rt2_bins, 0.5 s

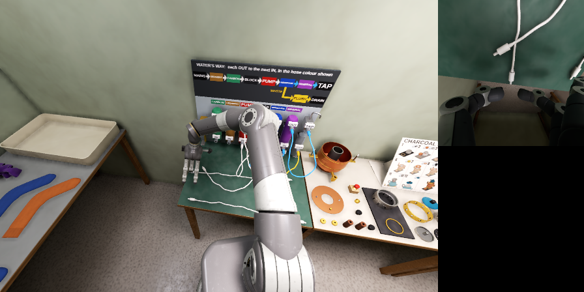R 654 220 844, -8 18 -98, -99 14 11, 24, tips 0 -25 158, 30 122 159, 0 23 160, -30 125 157. Base. Head -8 48. Camera 18 145 1713, 66 -9 -74, -14 -99 0

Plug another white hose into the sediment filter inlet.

0 122 124 104 128 128 123 214 128 128 128 128 128 128 128 128 128 128 128 128 128 128 128 128 128
